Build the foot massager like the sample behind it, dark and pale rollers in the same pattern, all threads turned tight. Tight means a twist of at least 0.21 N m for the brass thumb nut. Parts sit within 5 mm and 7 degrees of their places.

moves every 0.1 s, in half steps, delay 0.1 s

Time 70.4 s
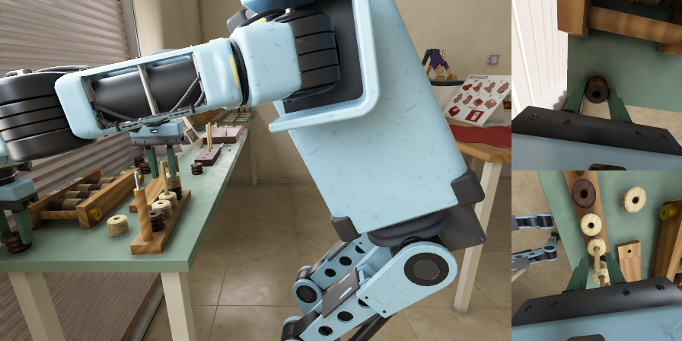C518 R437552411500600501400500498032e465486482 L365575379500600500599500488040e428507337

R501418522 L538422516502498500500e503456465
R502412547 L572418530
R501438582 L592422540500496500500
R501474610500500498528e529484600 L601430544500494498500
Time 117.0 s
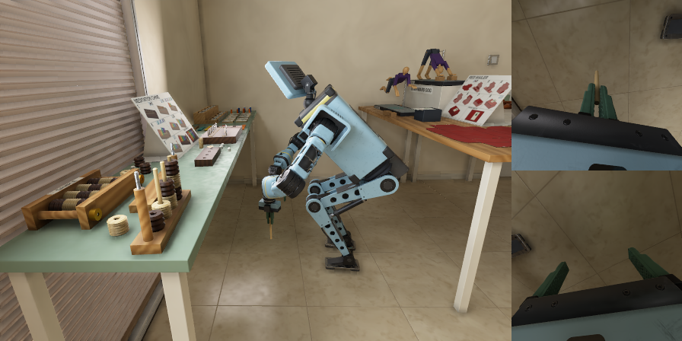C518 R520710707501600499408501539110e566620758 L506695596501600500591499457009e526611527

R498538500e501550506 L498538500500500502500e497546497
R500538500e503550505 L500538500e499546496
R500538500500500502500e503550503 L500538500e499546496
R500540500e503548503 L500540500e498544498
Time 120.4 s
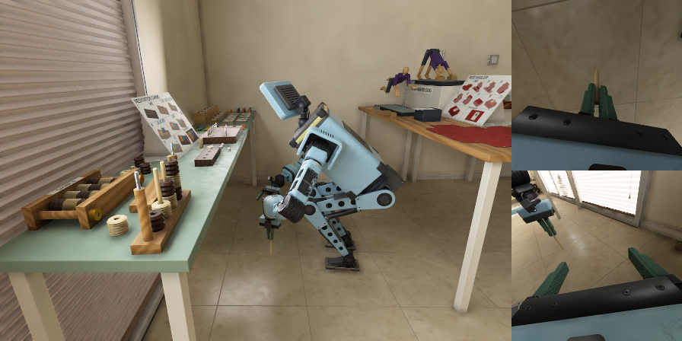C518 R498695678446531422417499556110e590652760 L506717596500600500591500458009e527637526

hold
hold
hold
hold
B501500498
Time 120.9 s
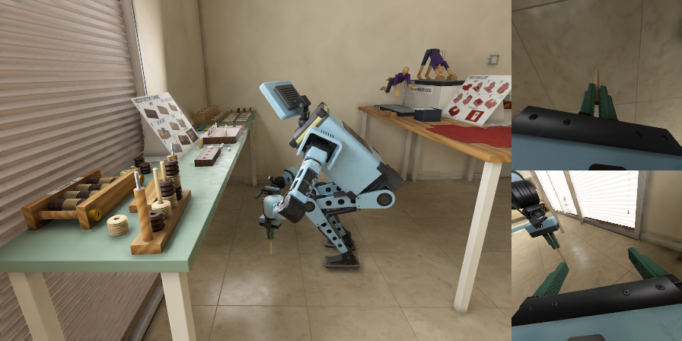C518 R497691676443521420419500558110e594657754 L506717596500600500591500458009e527637526

B503500492
B506500482
B510501472
B513501463
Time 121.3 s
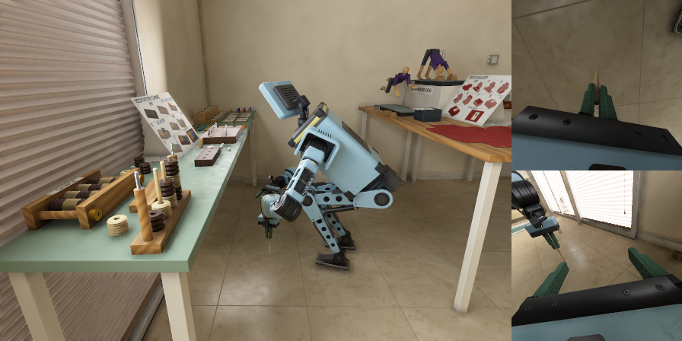C518 R497691683439521423421500562110e597657756 L502717602499600500588500453009e519637531

B516500455
B518499447
B521500440
B523500434
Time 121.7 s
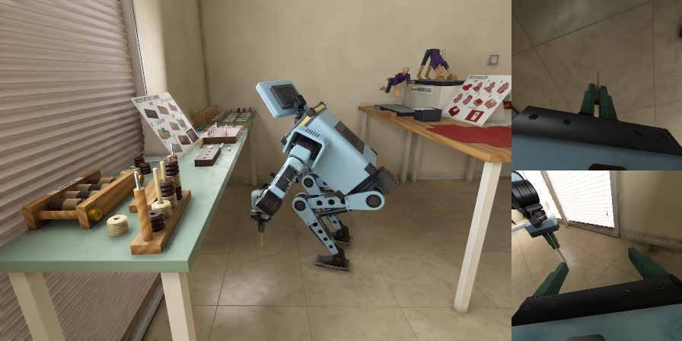C518 R498691703428521434432500573110e609657760 L490717622500600500580500440009e496637550

B525500429
B526499425
B527499422
B527499420
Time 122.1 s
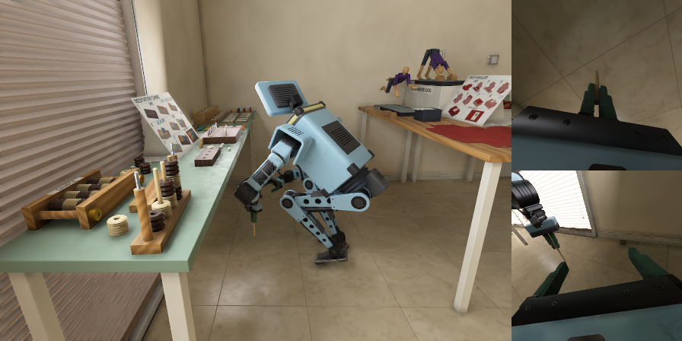C518 R504691728417521449448500585110e622657762 L481717650500600500567500425009e476637573

B528499420
B528499420
B527499421
B526499424
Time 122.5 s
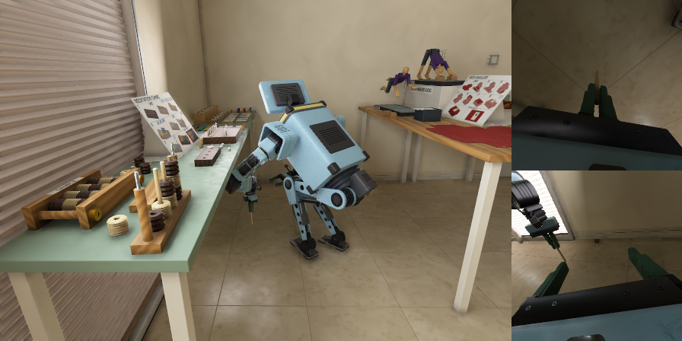C518 R521691759406521473473500596110e645657760 L477717691500600500544500410009e450637624

B525499428
B523500433
B521500438
B519500445
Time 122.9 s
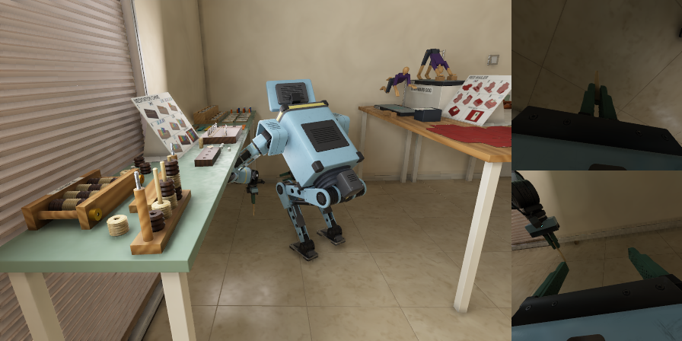C518 R537691778403521491491500600110e657657756 L481717719500600500527500404009e442637653

B516500453
R500500500 B513500461
B510500470
B508500479
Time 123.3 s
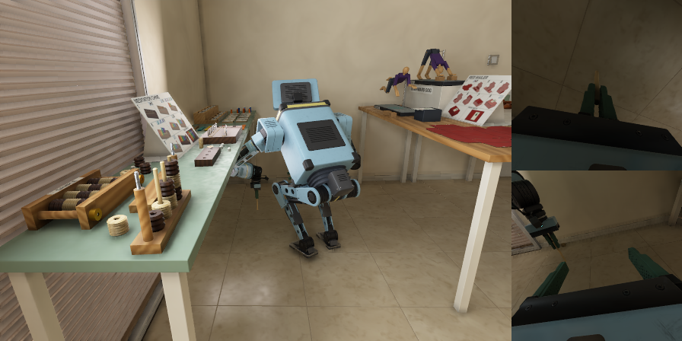C518 R551691790402521506506500600110e669657749 L488717739500600500512500401009e440637685

B504500488
hold
hold
hold
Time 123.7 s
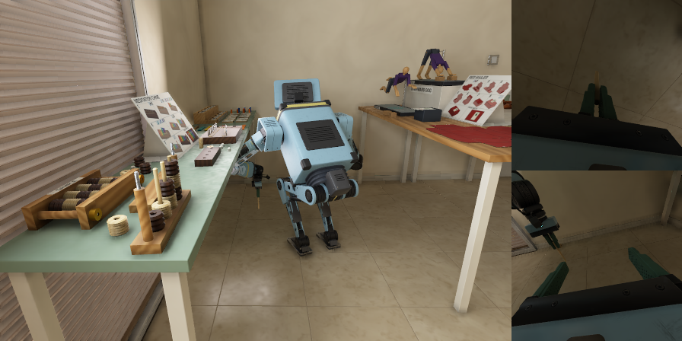C518 R554691791403521508508500600110e671657748 L489717742500600500510500401009e440637689

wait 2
L498500500
L495502505500498500500
L492504510502494500500
L487506515504490499500e507508492
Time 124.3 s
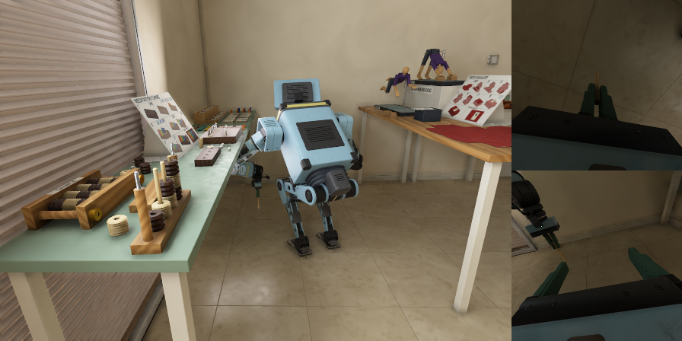C518 R554691791403521508508500600110e671657748 L489717743500600500511500401009e440637688

L479510519504486501500e510514488
L472512524504482501500e510516488
L465514526507480503500e509514486
L456516526509478502500e510514481
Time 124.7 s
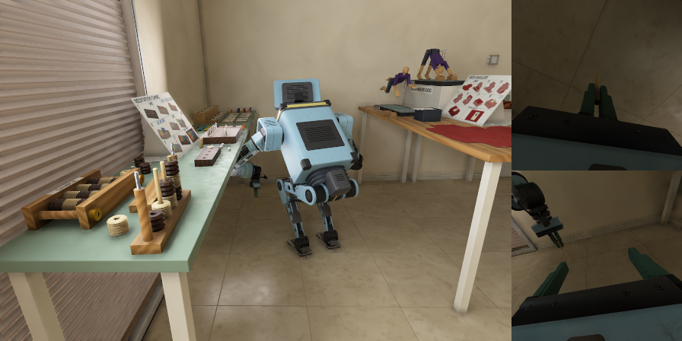C518 R554691791403521508508500600110e671657748 L484719747499600503521503402009e441639686

L448518523509474502500e512514477
L437518522509470502500e513516475
L424520516509468504500e514516470
L414522508509466504500e513512465
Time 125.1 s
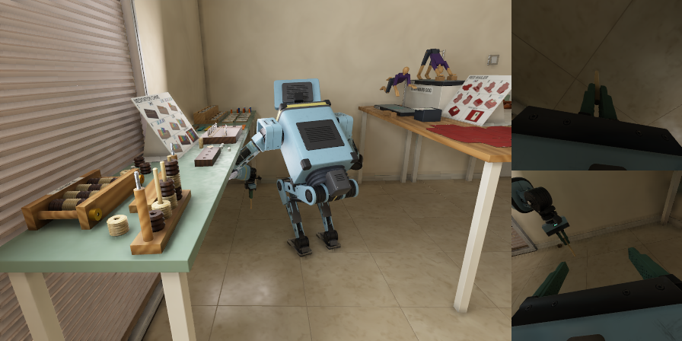C518 R554691791403521508508500600110e671657748 L473723752496600508539509409009e444642682

L405522498509464506500e515512464
L397522485509462506500e514510460
L392524472508460509500e514508458
L385522459508460509500e514506458
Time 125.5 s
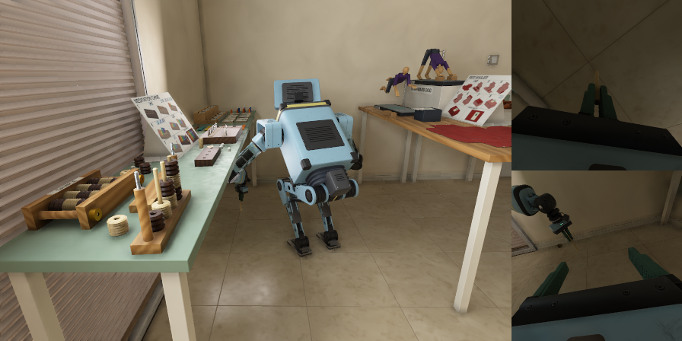C518 R554691791403521508508500600110e671657748 L449728751489598513565517426009e448645672

L384520447508462509500e515504456
L384516435506462509500e515500454
L385514422506462509500e513498456
L390510413504464509500e513496456
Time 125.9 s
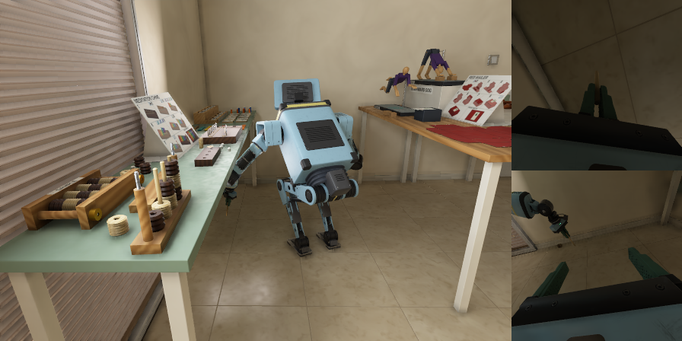C518 R554691791403521508508500600110e671657748 L424732738479597514582525449009e451645662

L396506406504466509500e513494456
L404502402504468509500e512492459
L413500400502470510500e511492463
L422496400502472508500e511492467
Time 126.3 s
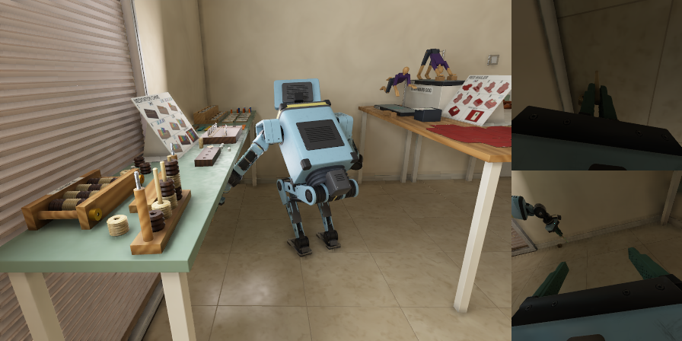C518 R554691791403521508508500600110e671657748 L402733717470595510591532472009e453643653

L431492404502474508500e510492469
L441490412499476506500e507490474
L450490421499480506500e504490479
L459490433501484504500e505492483
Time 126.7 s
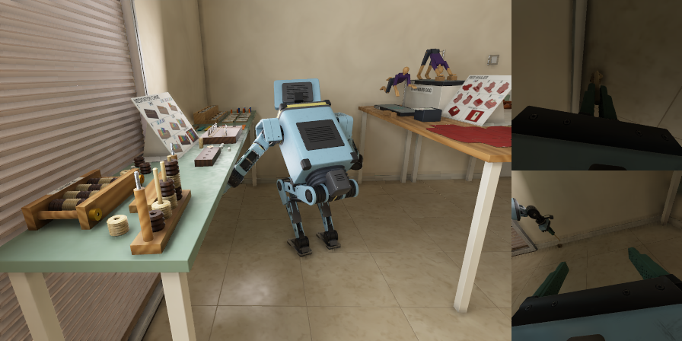C518 R554691791403521508508500600110e671657748 L389732699464593505592536488009e454642648

L470492447501488504500
L480494463499492504500
L490496480498496502500
hold
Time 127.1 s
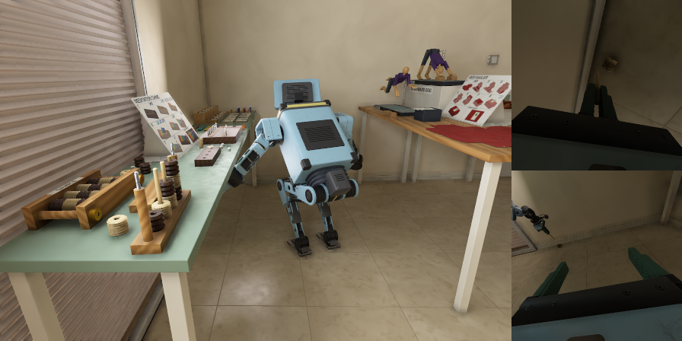C518 R554691791403521508508500600110e671657748 L382730687461592501592539497009e455640645

L500500498
hold
hold
L495518513500500498500
L489536525
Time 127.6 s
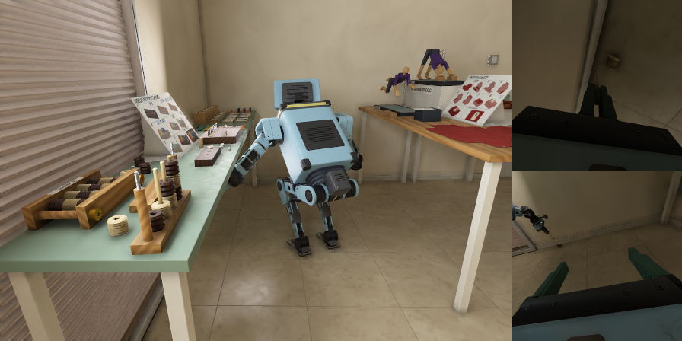C518 R554691791403521508508500600110e671657748 L381730686461592501592539497009e455641647

L486542530500500498500
L487542527
L488540523502500498500
L489538517
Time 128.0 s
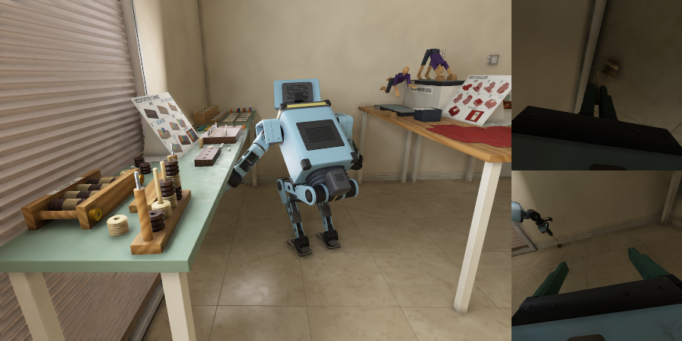C518 R554691791403521508508500600110e671657748 L379740692462593501593538497009e453646659

L490536510500500498500
L493534504
L496532499499500496500
L500528500
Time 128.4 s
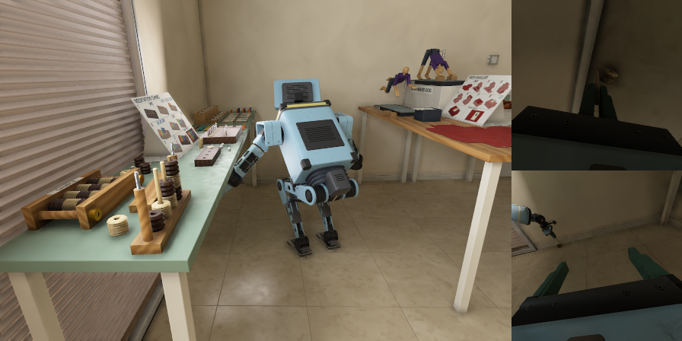C518 R554691791403521508508500600110e671657748 L377747694464593501593536497009e452649668

L510514498501500494500
L519504494500500492500
L523498493500500492500
L527498494498500492500
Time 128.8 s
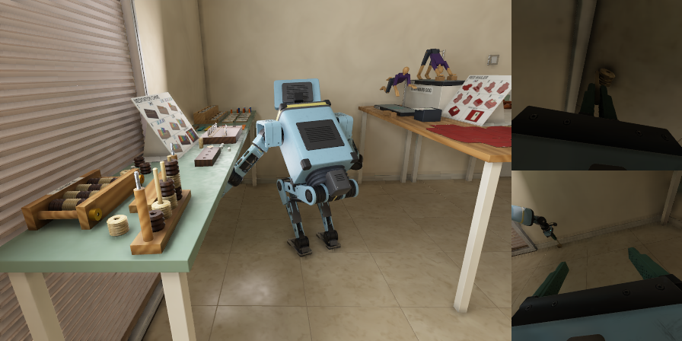C518 R554691791403521508508500600110e671657748 L378750693468595501595532497009e452650672

L531498491498500490500
L535498491500500490500
L535498491500500490500e514500468
L537498492500500492500
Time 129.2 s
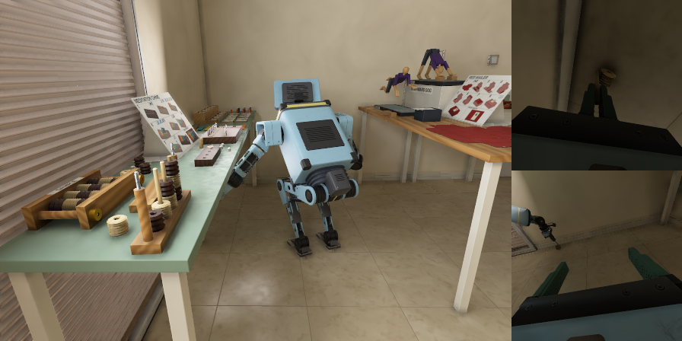C518 R554691791403521508508500600110e671657748 L386750692475597500597525497009e454649663

L541498491501500494500
L545500490501500494500
L547500490501500494500
L547500490
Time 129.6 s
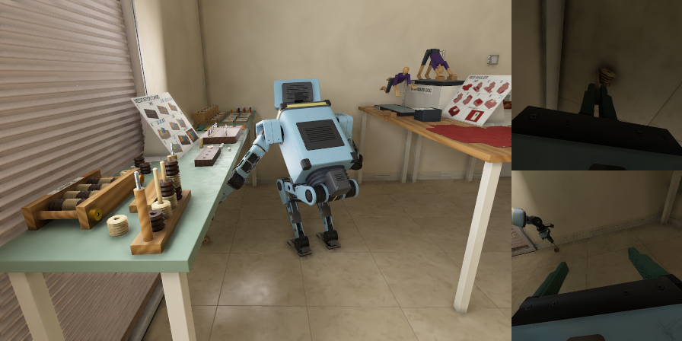C518 R554691791403521508508500600110e671657748 L395749690480598501598520497009e458648655

L547500490500500498500
L547500490500500498500
L545500490499500496500
L541500491e521498473
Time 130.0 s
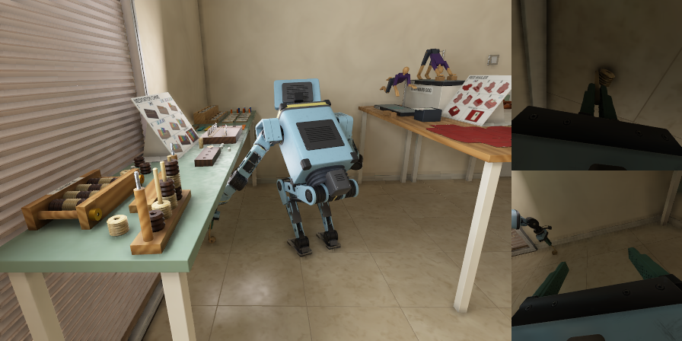C518 R554691791403521508508500600110e671657748 L406749687482598500598518497009e462647647

L525500495e517502484
hold
hold
L500500500
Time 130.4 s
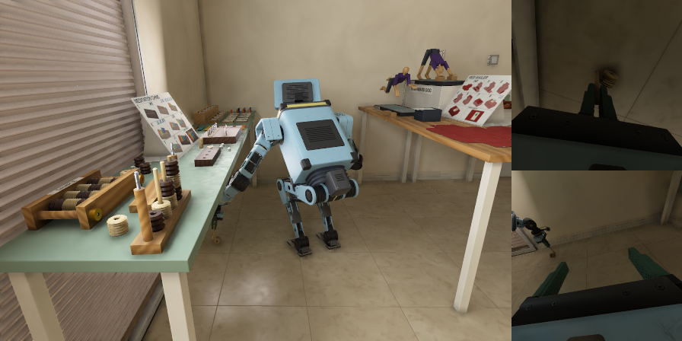C518 R554691791403521508508500600110e671657748 L410749686483598500598517497009e464648645

hold
hold
hold
hold
